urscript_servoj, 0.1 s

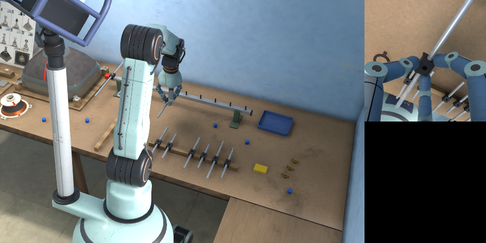R joints -7 6 111 3 51 94, 408 64 863, 0 7 -100, 1 -100 -7, 23, tips 0 -17 146, 19 10 146, -17 9 146. Torso joints 110. Base. Camera -751 -471 1915, 68 28 -68, 38 -92 0
servoj([-0.1183, 0.0966, 1.9345, 0.0550, 0.8940, 1.6378])
rq_move(215)
set_thumb([0.000, -0.017, 0.146])
set_index([0.019, 0.010, 0.146])
set_middle([-0.017, 0.009, 0.146])
set_torso([0.110])
set_base([0.000, 0.000, 0.0000])

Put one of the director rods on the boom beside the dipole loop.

servoj([-0.1935, 0.2176, 1.7519, 0.0404, 0.9445, 1.7221])
rq_move(241)
set_thumb([0.000, -0.011, 0.143])
set_index([0.009, 0.005, 0.141])
set_middle([-0.005, 0.004, 0.142])
